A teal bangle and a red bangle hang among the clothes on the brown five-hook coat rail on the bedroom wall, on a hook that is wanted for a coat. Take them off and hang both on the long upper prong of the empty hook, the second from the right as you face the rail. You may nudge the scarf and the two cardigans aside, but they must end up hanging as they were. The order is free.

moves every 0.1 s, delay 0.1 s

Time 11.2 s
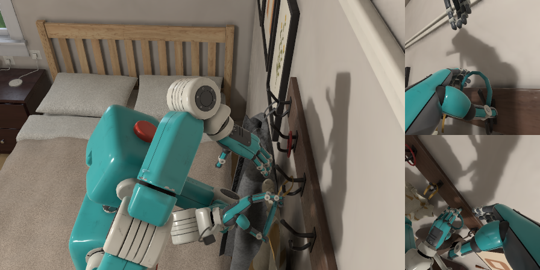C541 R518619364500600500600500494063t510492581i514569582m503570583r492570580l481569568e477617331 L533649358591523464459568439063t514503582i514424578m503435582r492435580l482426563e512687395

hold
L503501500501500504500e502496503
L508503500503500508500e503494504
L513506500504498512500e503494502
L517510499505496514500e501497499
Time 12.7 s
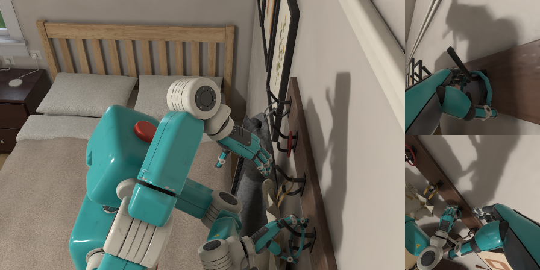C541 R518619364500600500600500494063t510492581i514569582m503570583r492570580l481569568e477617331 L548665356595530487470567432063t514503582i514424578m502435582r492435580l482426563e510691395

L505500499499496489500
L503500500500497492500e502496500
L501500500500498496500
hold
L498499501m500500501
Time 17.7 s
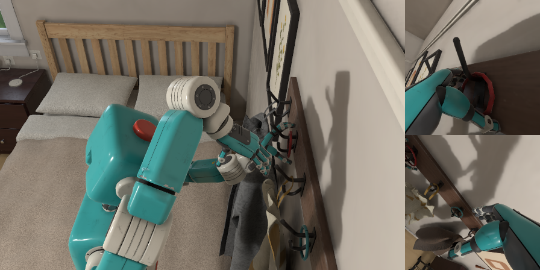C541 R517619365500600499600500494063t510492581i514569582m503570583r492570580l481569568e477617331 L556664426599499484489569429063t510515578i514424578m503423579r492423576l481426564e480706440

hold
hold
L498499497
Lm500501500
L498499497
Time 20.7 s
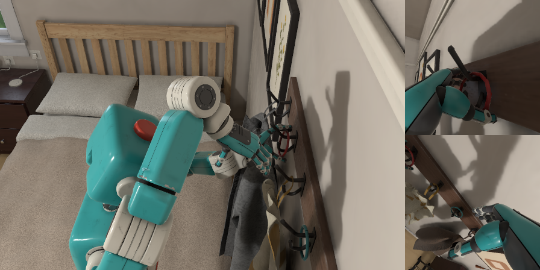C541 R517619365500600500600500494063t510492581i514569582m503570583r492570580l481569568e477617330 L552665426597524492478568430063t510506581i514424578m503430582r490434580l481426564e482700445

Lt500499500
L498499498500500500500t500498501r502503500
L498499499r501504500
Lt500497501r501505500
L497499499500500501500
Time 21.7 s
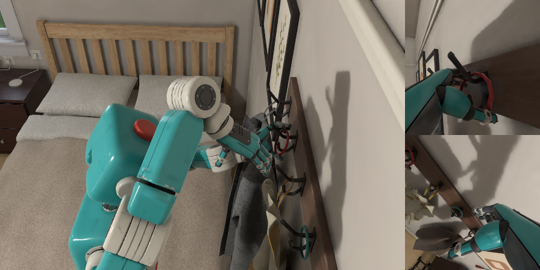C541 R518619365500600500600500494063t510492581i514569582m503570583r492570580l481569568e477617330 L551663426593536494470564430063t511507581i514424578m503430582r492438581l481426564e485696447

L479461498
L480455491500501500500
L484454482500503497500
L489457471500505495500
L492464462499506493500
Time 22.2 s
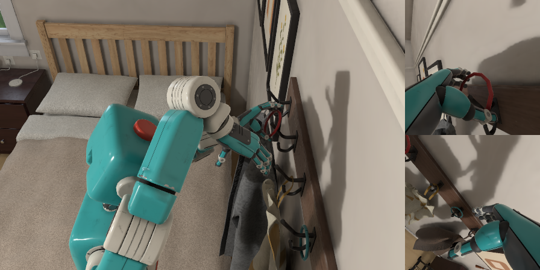C541 R518619365500600500600500494063t510492581i514569582m503570583r492570580l481569568e477617330 L543645423590543492465563431063t511507581i514424578m503430582r491438581l481426564e497683445

L492478454499507493500
L492490449498508493500e521489472
L492497447498509492500
L491499447498509492500
L491500447498509493500
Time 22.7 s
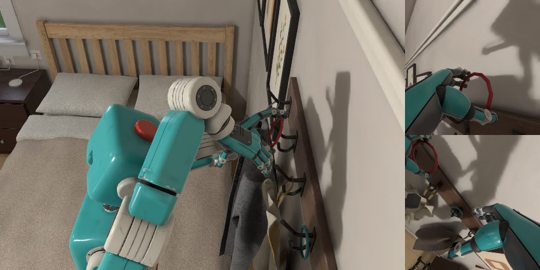C541 R518619365500600500600500494063t510492581i514569582m503570583r492570580l481569568e477617330 L540635399593531479463565434063t511507581i514424578m503430582r491438581l481426564e511673429

L492501447498509493500
L491507448499508495500
L491513450500506497500
L490522454500504499500e499521460
L489528460501502501500e494529461
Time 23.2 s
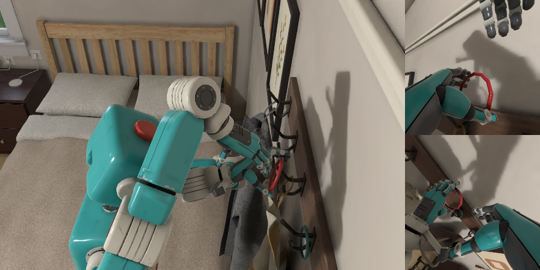C541 R518619365500600500600500494063t510492581i514569582m503570583r492570580l481569568e477617331 L536637372592521466461568438063t511507581i514424578m503430582r491438581l481426564e516673409

L490525469501501502500e493525472
L493518479501501502500e493517482
L496510490
hold
L498500502
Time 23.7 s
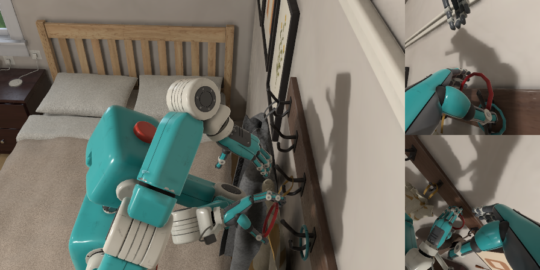C541 R517619364500600500600500494063t510492581i514569582m503570583r492570580l481569568e477617331 L533648357590524464458568439063t511507581i514424578m503430582r491438581l481426564e513684396

hold
hold
hold
hold
L498499501
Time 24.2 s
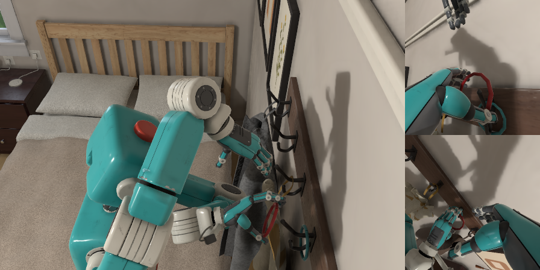C541 R518619365500600500600500494063t510492581i514569582m503570583r492570580l481569568e477617331 L533649357590524464458567439063t511507581i514424578m503430582r491438581l481426564e513684396

L498499502
hold
hold
hold
L509505500501498504500
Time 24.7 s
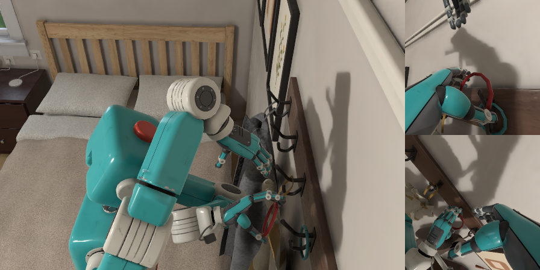C541 R518619364500600500600500494063t510492581i514569582m503570583r492570580l481569568e477617331 L533648357590524464458568439063t511507581i514424578m503430582r491438581l481426564e513684396

L519511498503496509500
L522519498504493511500
L519525498503490509500
L514527498501490503500
L508525498499492496500
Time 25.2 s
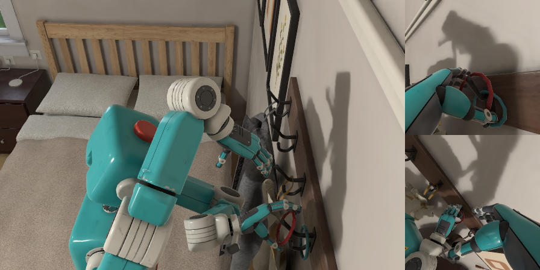C541 R518619364500600500600500494063t510492581i514569582m503570583r492570580l481569568e477617331 L542656357589537474455564438063t511507581i514424578m503430582r491438581l481426564e512687395

L504518499498496490500e493518504
L502510500497498486500
L502505501497499484500
L502502501497500484500
L501501501497500487500
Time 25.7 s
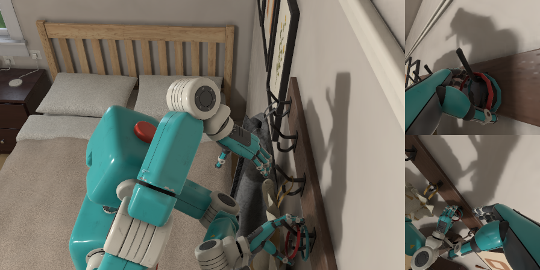C541 R517619364500600500600500494063t510492581i514569582m503570583r492570580l481569568e477617331 L546665356597516480474569432063t511507581i514424578m503430582r491438581l481426564e509695398

L501501500497500490500
hold
L498500500500500498500
hold
hold
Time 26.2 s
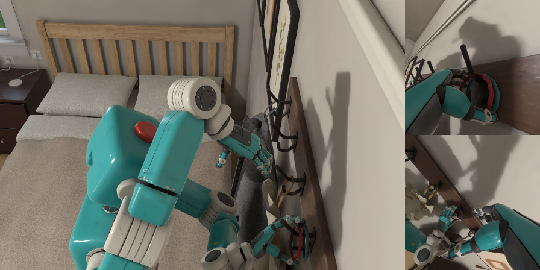C541 R518619364500600500600500494063t510492581i514569582m503570583r492570580l481569568e477617331 L547665356598504480483569430063t511507581i514424578m503430582r491438581l481426564e509696399

hold
hold
hold
hold
Lt500499500r501500500
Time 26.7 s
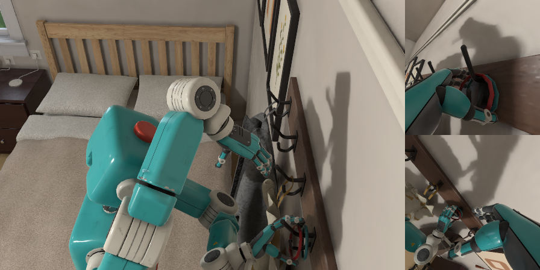C541 R518619364500600500600500494063t510492581i514569582m503570583r492570580l481569568e477617331 L547665356598504480483569430063t511507581i514424578m503430582r491438581l481426564e509696399

Lt500501500r500500501
Lt500502500i500498499m500498499r500498500l500498498
Lt500504499i500495497m500495497r500496500l500497497
L497499501t500507496i500495496m500494497r500488496
L496499501i500499499m500496499l500498498
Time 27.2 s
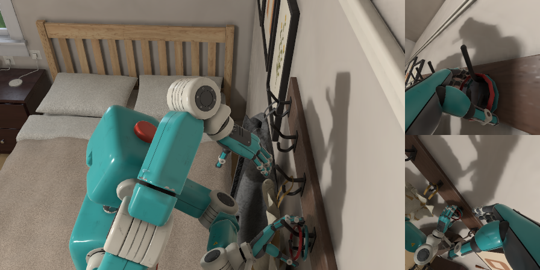C541 R518619364500600500600500494063t510492581i514569582m503570583r492570580l481569568e477617331 L547665356598504480483569430063t511510581i514422577m503428581r491435581l481425563e509696399

L488499503t499504498i500503503r500492497l500499499
L477498505t500501499i500504503
L467495505500501499500t499499500e491512497
L460491504499503498500e486518492
L455489504499504498500e486516489
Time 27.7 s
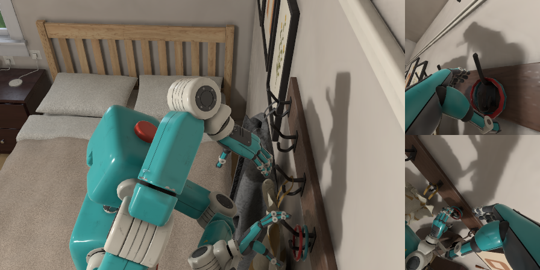C541 R518619364500600500600500494063t510492581i514569582m503570583r492570580l481569568e477617331 L539664358598504479482570430063t511515578i514424578m503424580r491424577l482425563e507698399

L454488504499504498500l500499499e494505489
L463489504500503498500e503494491
L474492503500502498500e504493493
L486496502e502496496
hold
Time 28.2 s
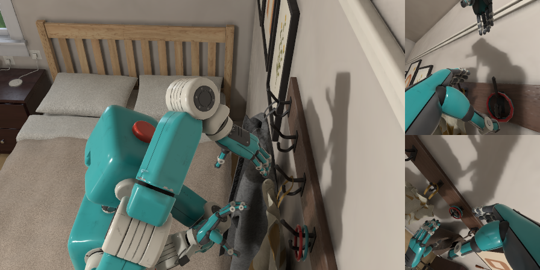C541 R517619364500600500600500494063t510492581i514569582m503570583r492570580l481569568e477617331 L519659359596500473480569431063t510514578i514424578m503424580r491424577l482425563e504700393

hold
hold
hold
hold
hold
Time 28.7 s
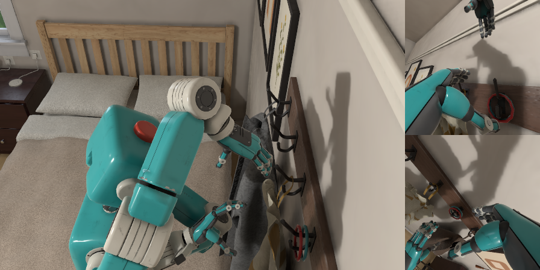C541 R518619364500600500600500494063t510492581i514569582m503570583r492570580l481569568e477617331 L518658360596500473481569431063t510514578i514424578m503424580r491424577l482425563e505700393

hold
hold
hold
hold
hold
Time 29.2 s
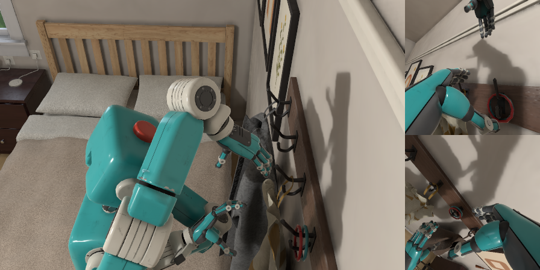C541 R518619364500600500600500494063t510492581i514569582m503570583r492570580l481569568e477617331 L518658360596500473481569431063t510514578i514424578m503424580r491424577l482425563e505700393

hold
hold
hold
hold
hold
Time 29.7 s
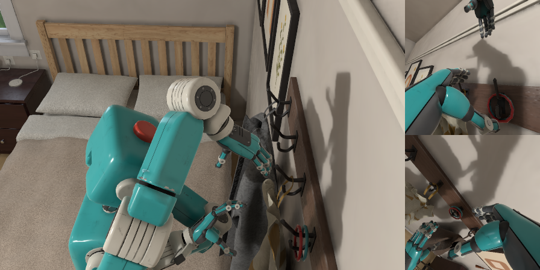C541 R518619364500600500600500494063t510492581i514569582m503570583r492570580l481569568e477617331 L518658360596500473481569431063t510514578i514424578m503424580r491424577l482425563e505700393

hold
hold
hold
hold
hold
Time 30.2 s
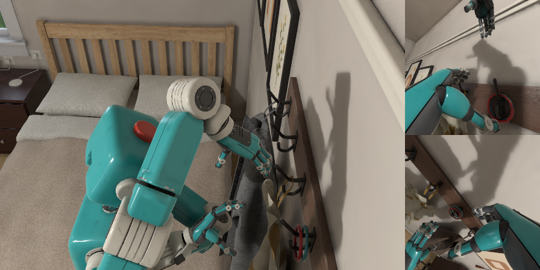C541 R518619364500600500600500494063t510492581i514569582m503570583r492570580l481569568e477617331 L518658360596500473481569431063t510514578i514424578m503424580r491424577l482425563e505700393

done
